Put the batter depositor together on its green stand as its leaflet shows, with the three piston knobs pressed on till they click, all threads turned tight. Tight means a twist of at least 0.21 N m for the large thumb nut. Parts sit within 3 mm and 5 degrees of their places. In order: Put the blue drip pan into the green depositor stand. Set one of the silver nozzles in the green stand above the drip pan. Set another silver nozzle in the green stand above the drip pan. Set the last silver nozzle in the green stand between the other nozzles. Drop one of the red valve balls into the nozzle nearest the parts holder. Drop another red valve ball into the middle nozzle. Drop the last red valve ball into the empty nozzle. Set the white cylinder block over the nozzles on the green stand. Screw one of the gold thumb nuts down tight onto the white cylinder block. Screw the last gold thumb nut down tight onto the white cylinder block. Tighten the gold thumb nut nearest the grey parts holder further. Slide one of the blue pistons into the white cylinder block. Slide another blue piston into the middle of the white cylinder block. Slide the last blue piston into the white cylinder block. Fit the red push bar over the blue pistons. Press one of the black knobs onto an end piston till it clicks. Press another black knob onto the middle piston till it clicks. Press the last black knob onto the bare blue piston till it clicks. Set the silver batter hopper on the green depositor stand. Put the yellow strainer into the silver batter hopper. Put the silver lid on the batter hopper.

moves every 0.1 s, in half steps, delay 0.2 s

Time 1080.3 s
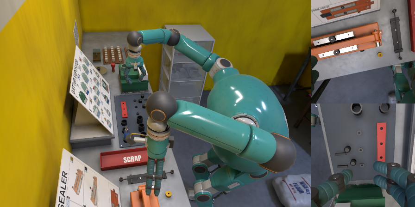C538 R481661497501600501402501480030t500476646i512523647m488523647e527620552 L507635352500600500507500600126t500575645i512426647m488426647e577599341

R490524374499502501500e469502398
R490528374e477504396
R491530375e483510390
R490534386
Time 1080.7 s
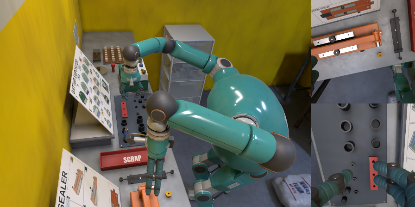C538 R479667469501600501402501481030t500476646i512523647m488523647e520622530 L507635352500600500507500600126t500575645i512426647m488426647e577599341

R491534399
R493534422
R495534442
R497536462
